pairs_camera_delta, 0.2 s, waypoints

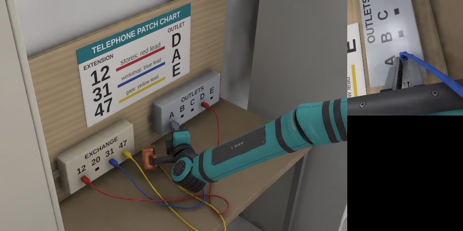R 2 37 1442, -20 -57 80, 1 81 58, 12. Camera 955, 0 -81 -58

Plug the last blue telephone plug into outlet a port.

position x=+1 y=+0 z=-1 grip=+16
